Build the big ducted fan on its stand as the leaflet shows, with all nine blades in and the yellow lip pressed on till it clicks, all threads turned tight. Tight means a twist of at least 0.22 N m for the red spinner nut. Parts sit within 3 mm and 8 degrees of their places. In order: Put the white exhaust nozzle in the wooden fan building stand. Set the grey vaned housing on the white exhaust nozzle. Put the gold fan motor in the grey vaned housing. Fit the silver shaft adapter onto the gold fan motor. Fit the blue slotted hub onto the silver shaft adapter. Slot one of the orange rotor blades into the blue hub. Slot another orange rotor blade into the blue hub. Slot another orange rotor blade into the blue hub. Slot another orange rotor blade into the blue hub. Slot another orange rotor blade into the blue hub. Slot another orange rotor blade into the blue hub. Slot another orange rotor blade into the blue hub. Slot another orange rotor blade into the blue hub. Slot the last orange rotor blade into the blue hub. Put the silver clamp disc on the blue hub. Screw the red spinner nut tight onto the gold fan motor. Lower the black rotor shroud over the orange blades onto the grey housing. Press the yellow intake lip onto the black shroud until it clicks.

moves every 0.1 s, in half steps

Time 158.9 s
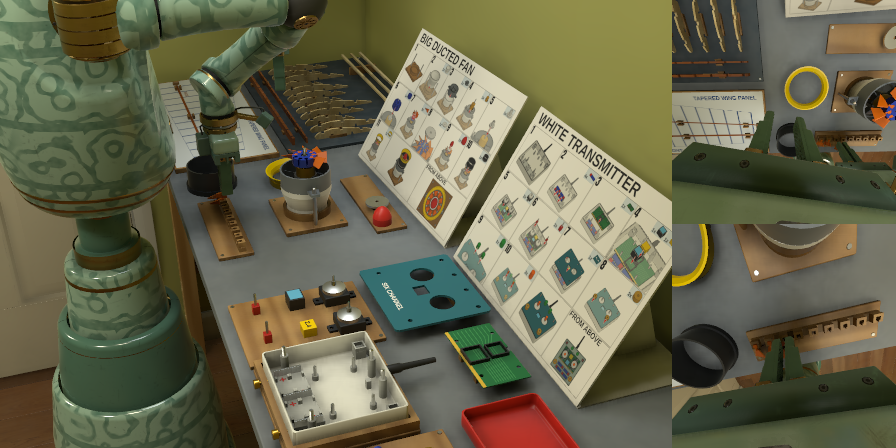C529 R439698642499600500529500404006e481597606 L464667694500600500506500400029e423597751

R533440499500496500500
R547430497500496500500
R556422497500494500500
R563422496498494501500
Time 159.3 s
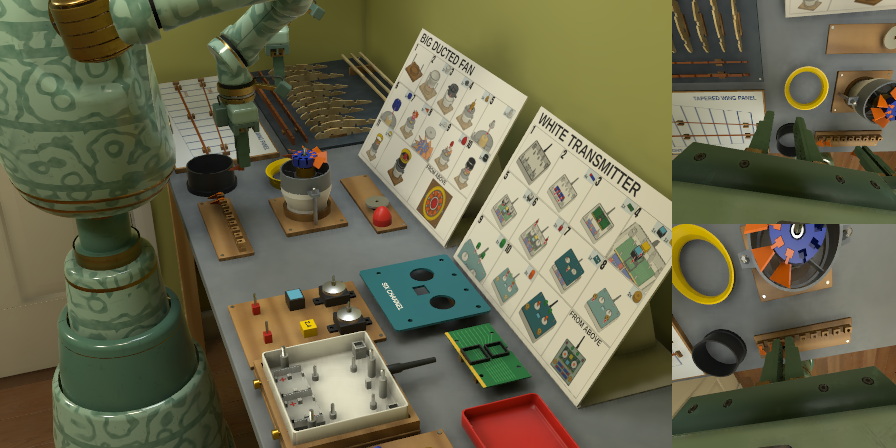C529 R450683641499600500533500406006e483583598 L465667694500600500506500400029e423597751

R570428497498494501500
R572448496500494500500
R569472495500494500500
R572494496500494500500
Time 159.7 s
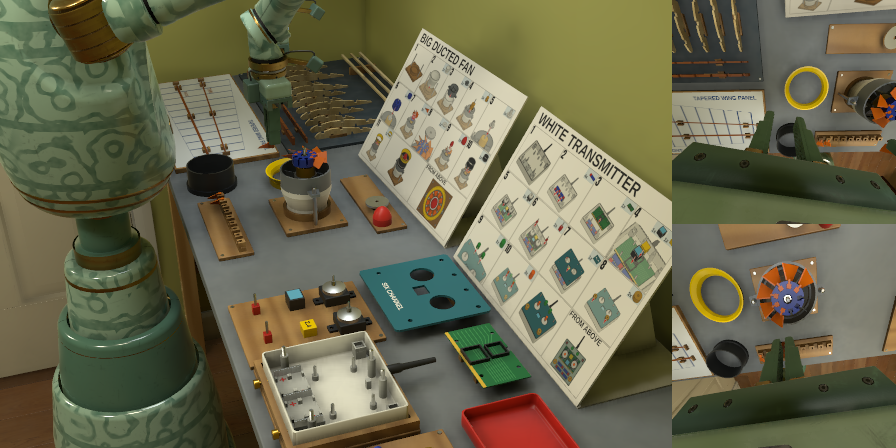C529 R465673641499600500537500407006e484573588 L464667694500600500506500400029e423597751

R569506495500494500500
R547516495499494498500
R523518498
R507514501
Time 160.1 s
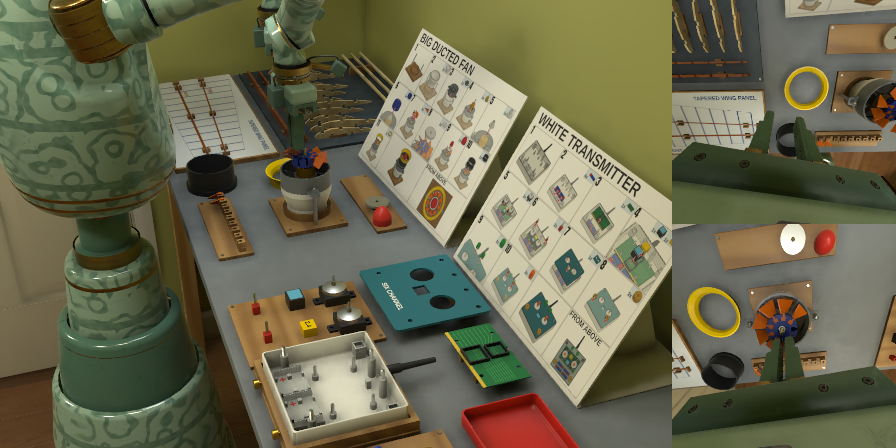C529 R474677640499600499540500409006e485575585 L465667694500600500506500400029e423597751

hold
R499500498
hold
hold
